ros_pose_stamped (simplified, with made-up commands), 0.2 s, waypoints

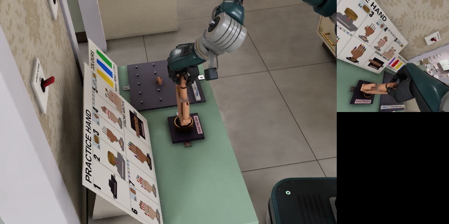R 552 63 216, -1 -27 -96, 98 -19 4, 2, tips 17 35 124, 16 59 125, 7 45 63, -10 43 56, -22 42 51. Base. Camera 527 902 905, 6 -72 -69, -100 -3 -6
pose: {position: {x: 0.5518, y: 0.0627, z: 0.2160}, orientation: {x: 0.764, y: 0.630, z: -0.093, w: 0.103}}
gripper: {position: 0.0018}
thumb: {thumb_x: 0.0169, thumb_y: 0.0352, thumb_z: 0.1239}
index: {index_x: 0.0161, index_y: 0.0592, index_z: 0.1253}
middle: {middle_x: 0.0066, middle_y: 0.0448, middle_z: 0.0630}
ring: {ring_x: -0.0101, ring_y: 0.0434, ring_z: 0.0556}
little: {little_x: -0.0220, little_y: 0.0417, little_z: 0.0510}
base: {forward: 0.0000, left: 0.0000, turn_left: 0.000}

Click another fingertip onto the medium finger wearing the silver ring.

pose: {position: {x: 0.5521, y: 0.0626, z: 0.2136}, orientation: {x: 0.765, y: 0.629, z: -0.094, w: 0.102}}
gripper: {position: 0.0000}
thumb: {thumb_x: 0.0193, thumb_y: 0.0621, thumb_z: 0.1119}
index: {index_x: 0.0211, index_y: 0.0313, index_z: 0.1114}
middle: {middle_x: 0.0066, middle_y: 0.0448, middle_z: 0.0629}
ring: {ring_x: -0.0102, ring_y: 0.0436, ring_z: 0.0554}
little: {little_x: -0.0214, little_y: 0.0410, little_z: 0.0512}
base: {forward: 0.0001, left: 0.0001, turn_left: 0.000}
